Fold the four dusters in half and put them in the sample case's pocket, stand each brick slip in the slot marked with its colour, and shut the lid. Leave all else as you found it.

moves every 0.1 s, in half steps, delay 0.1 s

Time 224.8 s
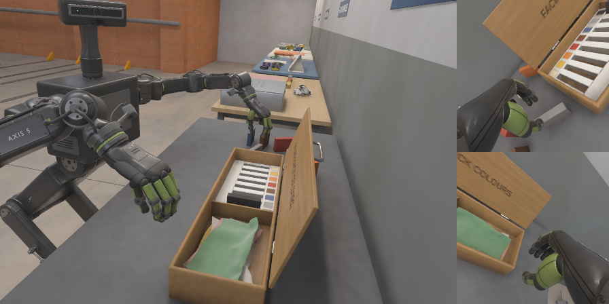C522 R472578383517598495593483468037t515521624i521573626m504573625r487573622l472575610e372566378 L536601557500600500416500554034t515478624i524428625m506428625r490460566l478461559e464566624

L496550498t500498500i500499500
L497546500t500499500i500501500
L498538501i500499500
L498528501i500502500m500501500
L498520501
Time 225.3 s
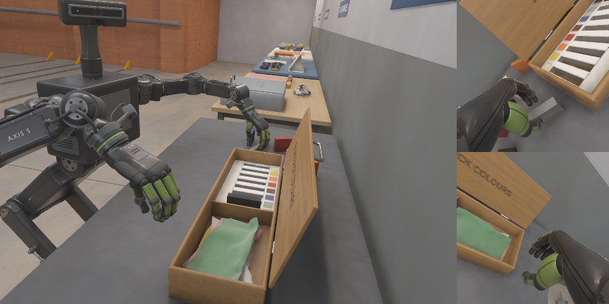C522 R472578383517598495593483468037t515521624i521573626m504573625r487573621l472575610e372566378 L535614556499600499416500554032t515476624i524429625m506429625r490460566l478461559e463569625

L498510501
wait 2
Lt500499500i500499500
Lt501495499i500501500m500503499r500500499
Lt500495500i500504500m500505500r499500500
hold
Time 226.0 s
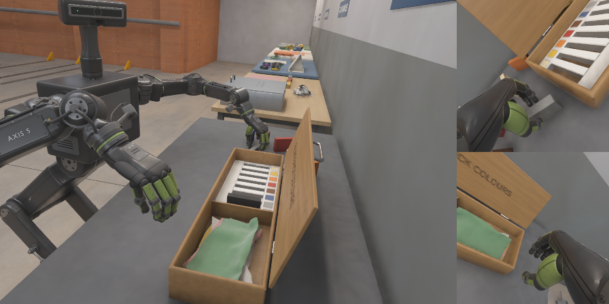C522 R472578383517598495593483468037t515521624i521573626m504573625r487573622l472575610e372566378 L535616557499600499416500554028t515474624i524431625m506432625r490460565l478461559e463569625

Lt500497500i500504500m500504500r500500501
Lt500496500i500504500m500505500
Lt500496500i500504500m500505500
Li500504500m500499500
Lt500501500i500504500m500499500
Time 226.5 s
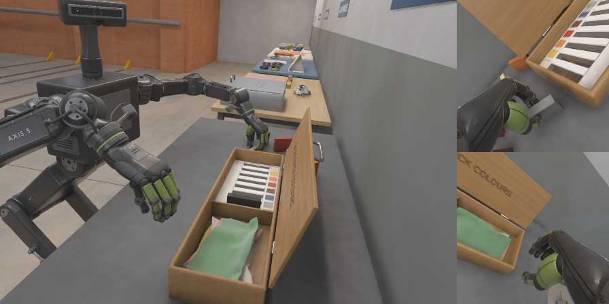C522 R472578383517598495593483468037t515521624i521573626m504573625r487573621l472575610e372566378 L535616556499600499416500554018t515470625i524437625m506437626r490460566l478461559e463569625

Lt500494498i500502499m500504498r500500499
Lt501484495i499506498m500510497r500500497l501499498
Lt503475491i498510496m499513495
Lt503475491i498511496r500500497l501499497
Li498512496m499513495r500500497
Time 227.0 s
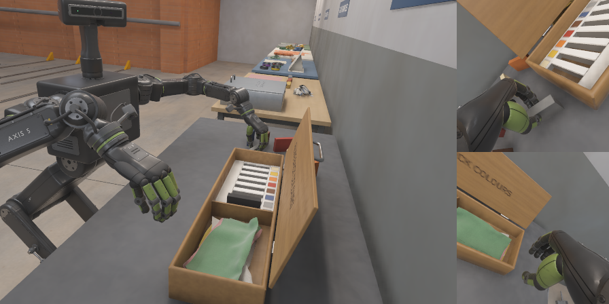C522 R472578383517598495593483468037t515521624i521573626m504573625r487573621l472575610e372566378 L535616557499600499416500554015t515468624i524438625m506438625r490460564l479460558e463569625

Lr500500497l500500498
Lm500513494r500500497l500500498
Lr500500497l500500498
L498496501
L498482501r500499497l500499498
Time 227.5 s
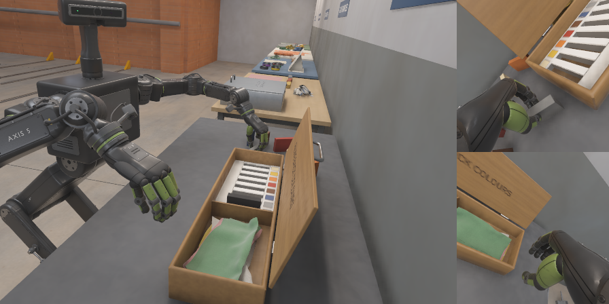C522 R472578383517598495593483468037t515521624i521573626m504573625r487573621l472575610e372566378 L535616557499600499416500554014t515468624i523438625m507439625r490460559l479460554e463569625

L500462500
L499436498
L496418498500502500500r499499499l500499498
L496408495500508500500e510478494
Re499494498 L497412490500512500500e515478490
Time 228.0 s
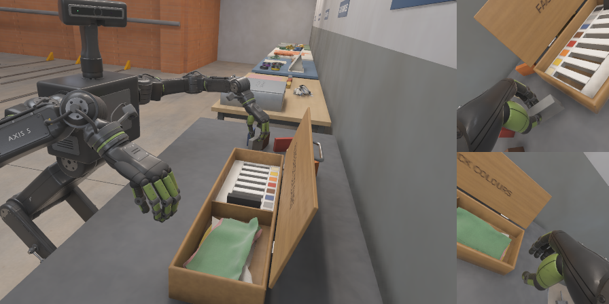C522 R472578383517598495593483468037t515521624i521573626m504573625r487573621l472575610e372566378 L535603556500600500417500555014t515468624i523438625m507439625r490459557l478459552e463567624

L496428477500518500500r500498499
L493446464500524500500
L491460447500530500500
L488470434500534500500
L488482431500534500500
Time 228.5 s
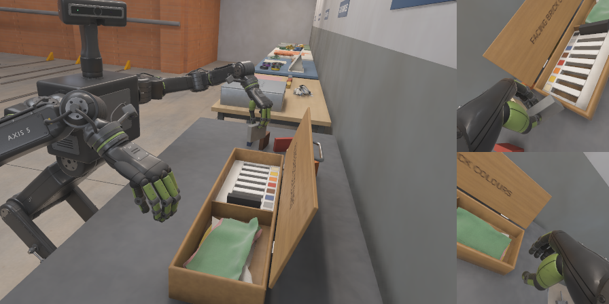C522 R472578383517598495593483468037t515521624i521573626m504573625r487573622l472575610e372566378 L534588547499600500430499572014t515468624i523438625m507439625r490457556l478458551e470563619

L489490435499532498500
L489496438499532498500
Re502500499 L487498440500532500500e530496464
L486498438500532500500
L488496437499532498500
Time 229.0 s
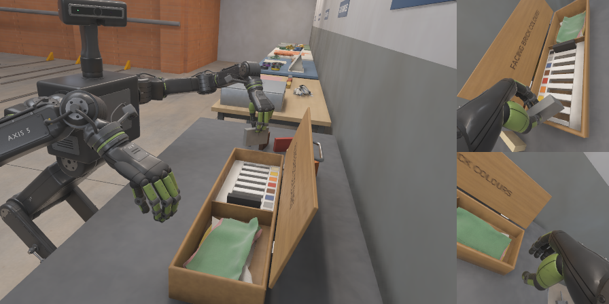C522 R472579383516598495593483468037t515521624i521573626m504573625r487573621l472575610e372566378 L531587530499600500455500590014t515468624i523438625m507439625r490457556l478458551e479563609

L488496434499532498500
L489498433500530500500
L487498430500530500500
L486498428499530498500
Re499500498 L486498422499530498500e528494434
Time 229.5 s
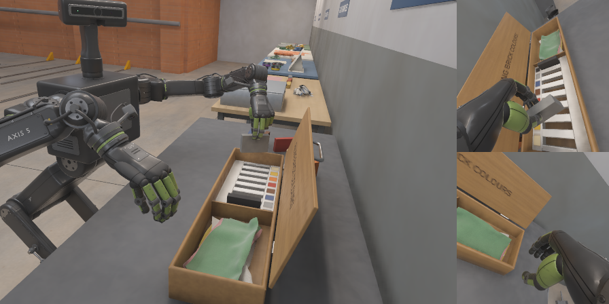C522 R472578383517598495593483468037t515521624i521573626m504573625r487573622l472575610e372566378 L528587511500600500483500599014t515468624i523438625m507439625r490457556l478458551e487564596

L485500418500528500500
L484504411500528500500
L483508409499528498500
L483512409499526498500
L485514412499522498500
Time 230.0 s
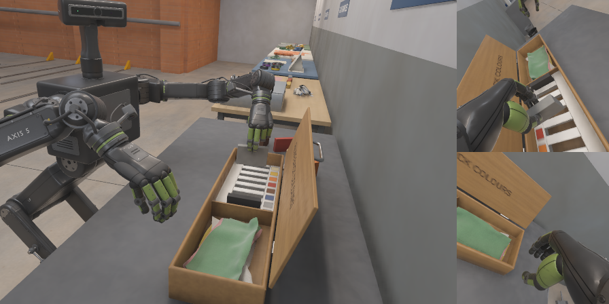C522 R472579383517598495593483468037t515521624i521573626m504573625r487573622l472575610e372565378 L524589486500600500512500599014t516468624i523438625m507439625r490457556l478458551e495564571

L485518418500516500500e506500418
Re504506499 L486524425502510499500e504500431
L488532437499506498500e499508443
L491540450499504498500
L494534466
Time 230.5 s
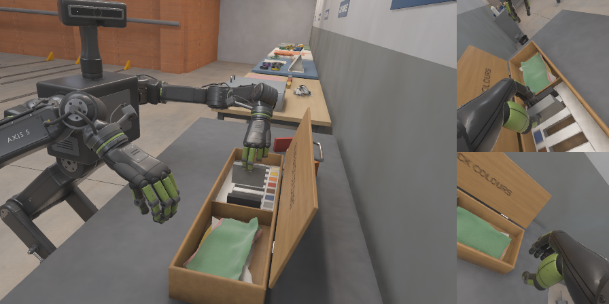C522 R472579383517598495593483468037t515521624i521573626m504573625r487573622l472575610e372566378 L521596467500600500521500598014t516468624i523438625m507439625r490457556l478458551e495565555

L495526478t501476490i499511496
L497512490
hold
hold
hold
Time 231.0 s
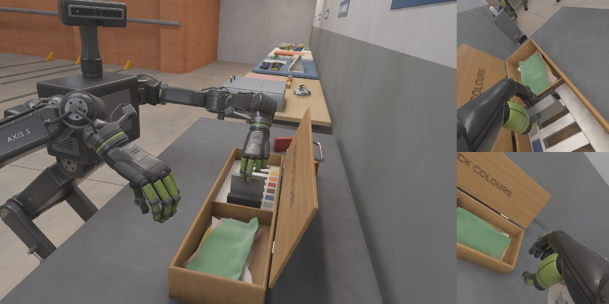C522 R472578383517598495593483468037t515521624i521573626m504573625r487573621l472575610e372566378 L521601463500600500522500598014t515468624i524438625m507439625r490457556l478458551e495568550

hold
hold
L498494504
hold
L498496504
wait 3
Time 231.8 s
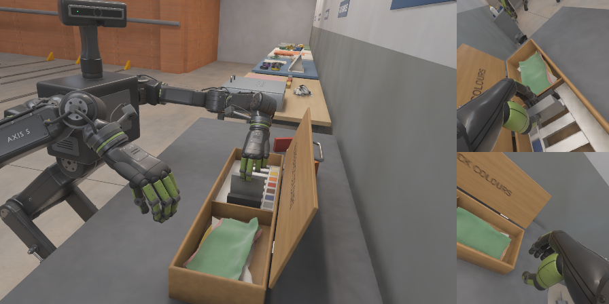C522 R472579383517598495593483468037t515521624i521573626m504573625r487573622l472575610e372566378 L521601463500600500522500598014t515468624i524438625m507439625r490457556l478458551e495568551

L498500504
L498504504503502500500
L498508504t503476491
L497506503
L498506504
L500506503
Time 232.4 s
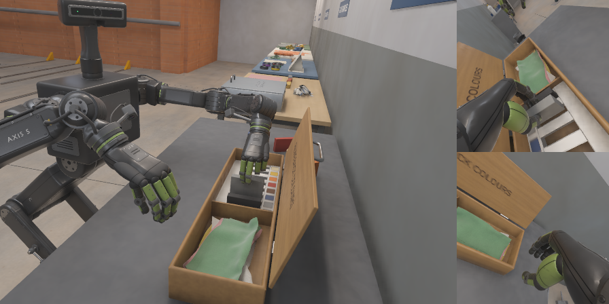C522 R472579383517598495593483468037t515521624i521573626m504573625r487573621l472575610e372566378 L521603463500600501523499597014t515468624i524438625m507439625r490457556l478458551e495569550

L500506503
L497506503
L497506503
L498508501
L500508503
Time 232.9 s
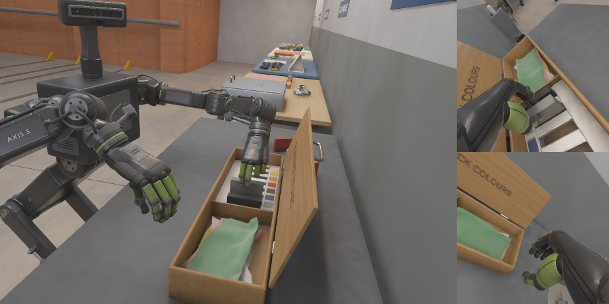C522 R472579383517598495593483468037t515521624i521573626m504573625r487573622l472575610e372566378 L521606463500600501523499597014t516468624i524438625m507439625r490457556l478458551e495570551

L500506503
L500506503
L498506501
L497506503
L497506503
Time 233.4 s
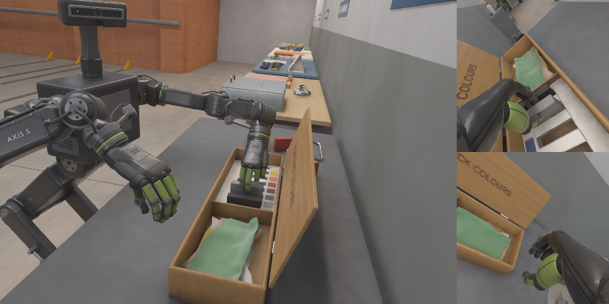C522 R472579383517598495593483468037t515521624i521573626m504573625r487573622l472575610e372566378 L521609463500600501523499597014t516468624i524438625m507439625r490457556l478458551e495572551

L498508504
L500508503
L500506503
L498506501
L497506503
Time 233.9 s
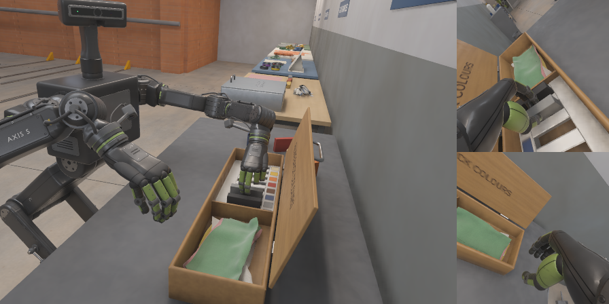C522 R472579383517598495593483468037t515521624i521573626m504573625r487573622l472575610e372566378 L521612463500600501523499597014t516468624i524438625m507439625r490457556l478458551e494574551

L497506503
L500508503
L498508501
L498496501
hold
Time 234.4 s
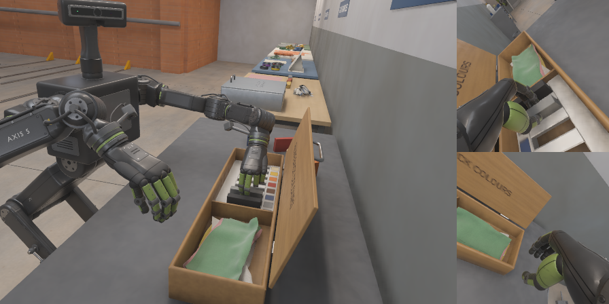C522 R472578383517598495593483468037t515521624i521573626m504573625r487573621l472575610e372566378 L521614463500600501523499597014t516468624i524439625m507439625r490457556l478458551e494575551

hold
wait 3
L498498501t502478492i498509497m499511495
Lt501490497i499504499m499505498
Lt500501500i500499500m500499500
Lt500503500i500497500m500497500
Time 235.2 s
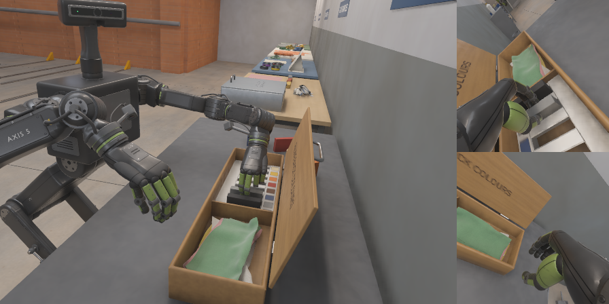C522 R472578383517598495593483468037t515521624i521573626m504573625r487573621l472575610e372566378 L521614463500600501523499597015t516469624i524438625m507439625r490457556l478458551e494574551

hold
hold
Lt500501500m500497500
L498498504m500496501
L500498506t500501500m500495501
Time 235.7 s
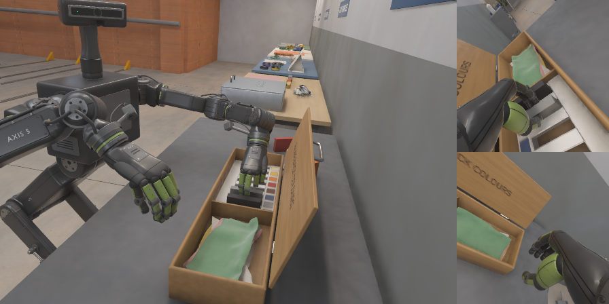C522 R472578383517598495593483468037t515521624i521573626m504573625r487573621l472575610e372566378 L521614463500600501523499597020t516472624i524435625m507438624r490457556l478458551e494574551

L500492506m501495501
L498482504t500502500i500499500m501494501
L498468501
L498458501i500499500m500499500
L497466503r500501502l500501501
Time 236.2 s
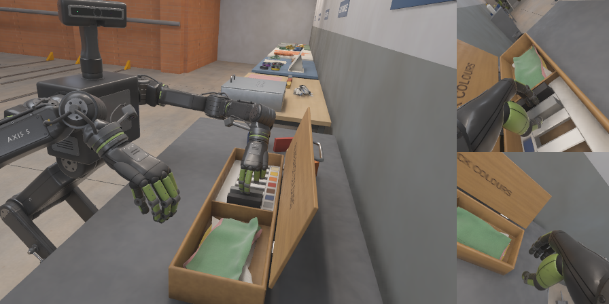C522 R472579383517598495593483468037t515521624i521573626m504573625r487573621l472575610e372566378 L521608464500600501523499597026t515474624i524434625m507431626r490457556l478458551e495572551

Li500498500m499501499r500503503l500502504
L500496503r500502506l501503504
Lm499500500r500500505l501501505
Lt500502500i500498500m500499500r500500503
L500484506r500500502l500500503
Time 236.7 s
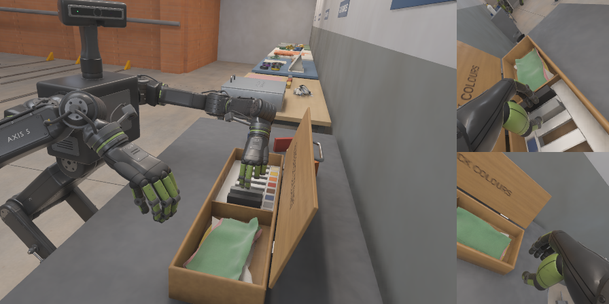C522 R472579383517598495593483468037t515521624i521573626m504573625r487573621l472575610e372566378 L521606464500600501523499597027t515474624i524432625m506432625r490459562l479461556e495571551

L501464510500498500500t500503500i500497500m500498500r500500502
L502456527500494500500r500500502l500500502
L503462550500488500500t500502500m500498500r500500502
L506470577499484498500l501500501e504486578
L508476596499480498500i500499500r500501501
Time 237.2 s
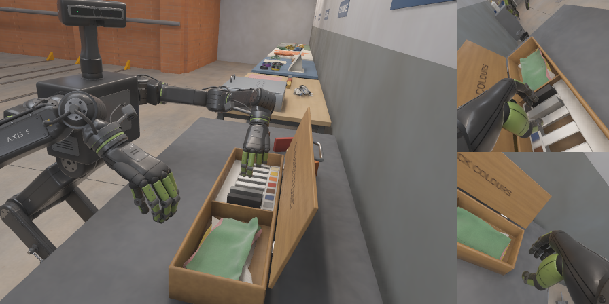C522 R472579383517598495593483468037t515521624i521573626m504573625r487573622l472575610e372566378 L522598473501600501515499599033t515477624i524429625m507429625r490459565l478461559e495567561

L508482604498476501500r500501501
L508486601500476503500
L508492596501478502500
L506498587500478500500
L506498584500478500500
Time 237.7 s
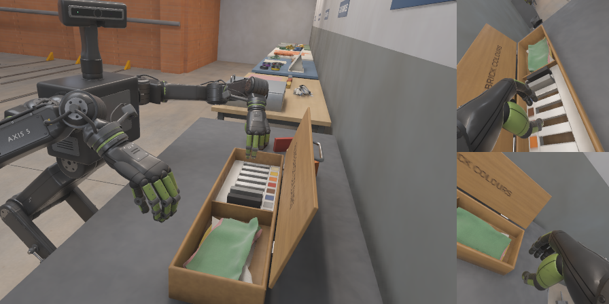C522 R472578383517598495593483468037t515521624i521573626m504573625r487573622l472575610e372567378 L524595497501600501496499600034t515478624i524428625m507429625r490460566l479461559e493567582

L506498584500478500500e472496569
L508498586500478500500e470494566
L508498586500478500500e467496563
L506500584500478500500e464498560
L506498584500476500500
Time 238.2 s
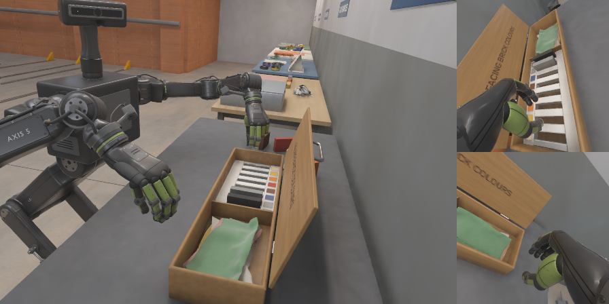C522 R472579383517598495593483468037t515521624i521573626m504573625r487573622l472575610e372566378 L526595519501600501475500597034t515478624i524428625m507429625r490460566l479461559e484567601

L506498584500476500500
L506498584500476500500
L506498584500476500500
L506498584500474500500
L506500584501474502500
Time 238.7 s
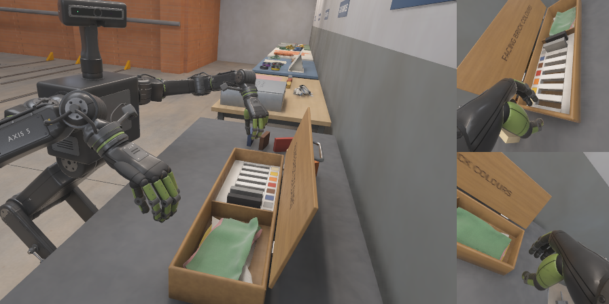C522 R472578383517598495593483468037t515521624i521573626m504573625r487573622l472575610e372566378 L528595543501600500451500587034t515478624i524428625m507429625r490460566l479461559e470567619

L505500585500474500500
L505498585500474500500
L506498584500474500500
L506500584500472500500
L506500584500472500500
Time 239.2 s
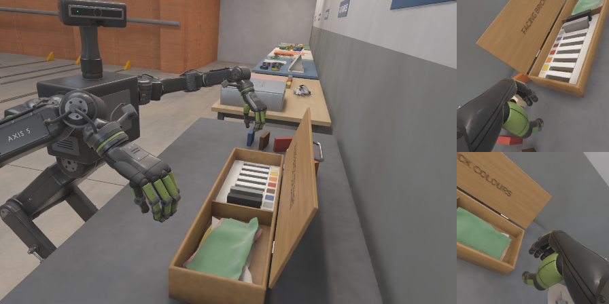C522 R472578383517598495593483468037t515521624i521573626m504573625r487573621l472575610e372566378 L530596563500600500433500575034t515478624i524428625m507429625r490460566l479461559e460566627

L506500584500472500500
L506500584500470500500
L506500584500470500500
L505500585500470500500
L505502585500470500500
